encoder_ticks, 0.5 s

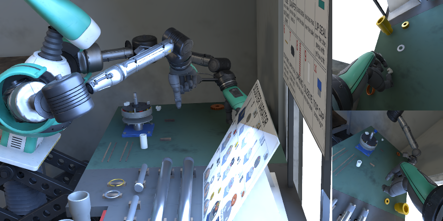R joints 131 53 -93 98 130 -74 -44, 522 -121 173, 0 -1 -100, 1 100 -1, 8, tips 15 30 124, 15 63 126, 7 44 74, -10 40 66, -22 39 60. L joints 113 29 -97 70 107 -50 -22, 692 57 13, 1 1 -100, -55 84 0, 13, tips 17 -28 106, 18 -66 108, 6 -44 74, -10 -40 66, -22 -39 60. Torso joints 93. Base. Camera 623 -1530 626, -9 94 -32, 99 7 -7
3542,2653,986,3168,3523,1202,1544,8,15,30,124,15,63,126,7,44,74,-10,40,66,-22,39,60,3330,2382,941,2841,3261,1481,1800,13,17,-28,106,18,-66,108,6,-44,74,-10,-40,66,-22,-39,60,93,0,0,2048

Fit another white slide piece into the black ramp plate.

3542,2652,986,3168,3523,1202,1544,8,16,30,124,15,63,126,6,44,74,-10,40,66,-21,39,60,3318,2380,940,2838,3257,1490,1797,11,17,-30,106,18,-64,108,6,-44,74,-10,-40,66,-21,-39,60,94,0,0,2048
